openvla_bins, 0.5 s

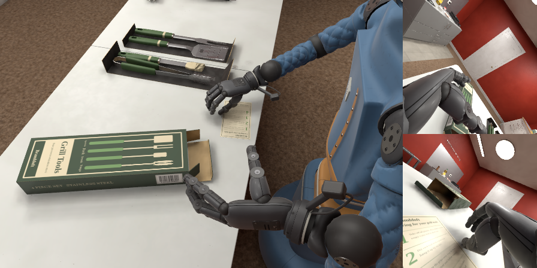R 53 -80 1073, -53 68 51, -77 -14 -62, 23, tips 17 27 123, 25 67 124, 6 67 124, -14 67 121. L 35 59 538, -39 -66 64, 88 -46 7, 96, tips 17 13 122, 29 -106 124, 6 -107 125, -18 -107 121. Camera 800, 0 -64 -77

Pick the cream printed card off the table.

162 135 122 128 128 128 65 128 128 129 128 128 128 128 128 128 128 128 128 128 128 128 128 128 128 255 128 128 128 128 128 128 128 128 128 128 128 128
